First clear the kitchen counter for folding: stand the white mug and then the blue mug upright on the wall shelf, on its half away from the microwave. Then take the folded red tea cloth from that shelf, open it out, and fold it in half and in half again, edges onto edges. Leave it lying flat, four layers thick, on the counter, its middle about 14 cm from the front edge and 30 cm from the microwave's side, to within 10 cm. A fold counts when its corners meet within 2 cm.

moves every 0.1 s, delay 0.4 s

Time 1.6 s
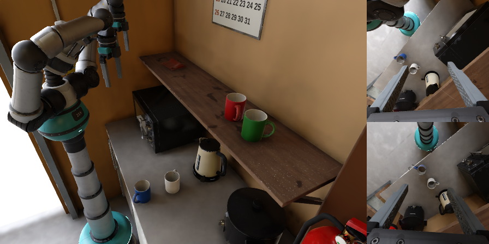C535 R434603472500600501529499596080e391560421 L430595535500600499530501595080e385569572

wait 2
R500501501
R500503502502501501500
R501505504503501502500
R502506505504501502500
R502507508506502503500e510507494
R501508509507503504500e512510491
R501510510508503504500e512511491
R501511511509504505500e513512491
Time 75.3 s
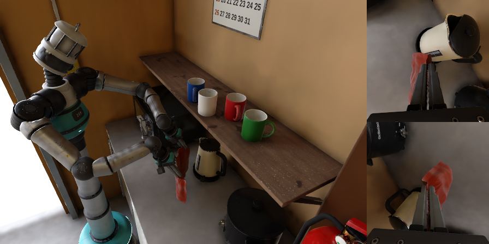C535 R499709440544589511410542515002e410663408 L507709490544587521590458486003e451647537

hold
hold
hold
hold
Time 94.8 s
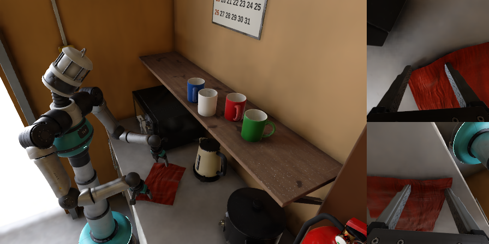C535 R451767455509594533404500527069e382711411 L472765515512597520587499451068e405717535

R546489491499500502497 L541490483503490501494
R547491490499500502500 L543492483503490500500
R545492491499500502500 L541493484503491500500
R536494493 L531495488503493500500
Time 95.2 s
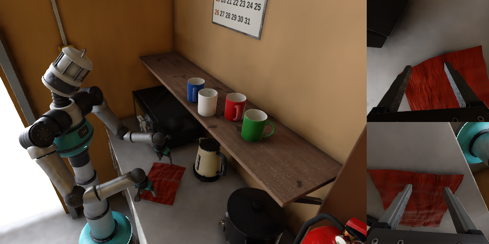C535 R460758453508594532404499527065e389708411 L480757512510597524590501457065e413715531

R524496495 L520496492502495499500
R510498497 L508498496
R503499499
hold
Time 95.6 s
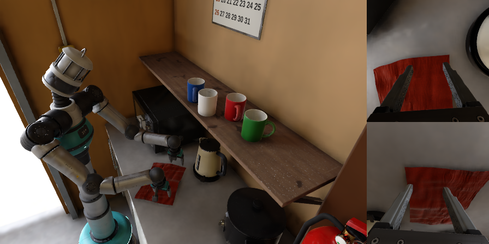C535 R481754449505595531404496526062e411693419 L499753505505595530596504472061e434700515

L500501501
hold
R499506499e500505502 L500505500e500504497
R500513500e500512502 L500512500e500511497
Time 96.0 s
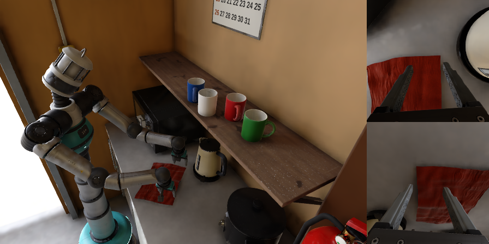C535 R484754449505595531404496526062e414691421 L501753504505595531596503474061e436698513

R500517500e501516501 L500517500e500517499
R500513500e501515499 L500514500e501515500
R500506500e501508499 L500507500e501508500
hold
hold
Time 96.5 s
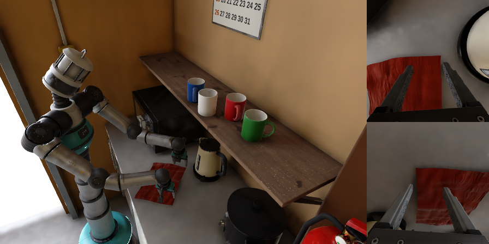C535 R484758448505595531404496526062e414695421 L501757504505595531596503474061e436702512

L500500500
hold
hold
R501502500498500501500 L501501500498500501500
